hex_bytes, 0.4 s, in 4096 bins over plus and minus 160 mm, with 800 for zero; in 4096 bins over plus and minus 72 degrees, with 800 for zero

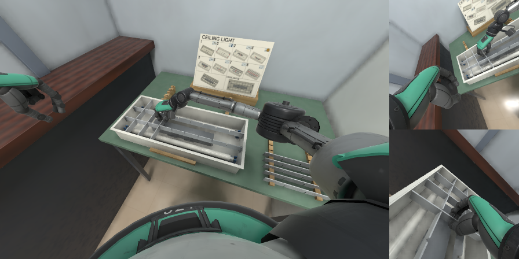R -159 508 451, -13 99 4, -94 -13 31, 5, tips 15 37 123, 23 58 125, 6 57 125, -11 43 56, -22 41 51. L -383 253 249, 0 100 0, -15 0 -99, 18, tips 15 -30 124, 24 -63 125, 6 -64 125, -10 -40 66, -21 -40 59. Base. Head -12 51. Camera 593, 0 79 61, 100 -1 0

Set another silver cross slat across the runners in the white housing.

800800800800800800D9F7FF7E980C80080080080D8017FF8017EA85C8047D9848800800800800800800CFB800800800800800800800800800800800800800800800800800800800800
